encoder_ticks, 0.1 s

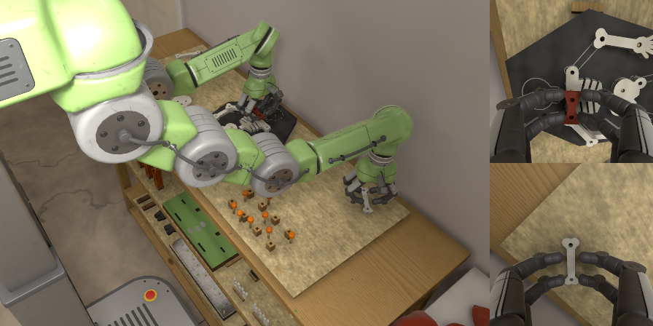R joints 10 44 -4 54 142 115 -9, 636 -291 24, 0 0 -100, -79 62 0, 19, tips 18 -18 131, 18 17 130, -18 17 130, -18 -17 130. L joints -10 26 15 63 132 132 142, 591 103 54, 0 0 -100, -100 1 0, 21, tips 19 20 130, 18 -17 129, -18 -16 130, -18 16 130. Torso joints 783. Base. Camera -52 -669 893, 42 55 -72, 80 -60 2
2157,2552,1999,2661,3665,3352,1940,19,18,-18,131,18,17,130,-18,17,130,-18,-17,130,1929,2343,2224,2767,3549,3546,3662,21,19,20,130,18,-17,129,-18,-16,130,-18,16,130,783,0,0,2048

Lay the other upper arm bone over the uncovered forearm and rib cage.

2157,2559,1993,2650,3673,3338,1953,19,18,-18,131,18,18,131,-18,18,130,-18,-18,130,1937,2344,2221,2769,3568,3545,3666,6,19,18,129,18,-14,128,-18,-14,129,-18,14,129,783,0,0,2048
